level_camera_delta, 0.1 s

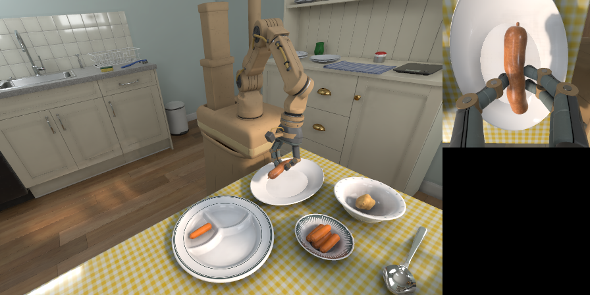R 150 384 537, -14 98 -11, -61 0 79, 13, tips 0 -13 121, 10 14 122, -10 14 122. Camera 458, -4 50 86, 100 8 0

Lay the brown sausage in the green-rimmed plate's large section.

R491499489498500500487t500503499i500498500m500497499
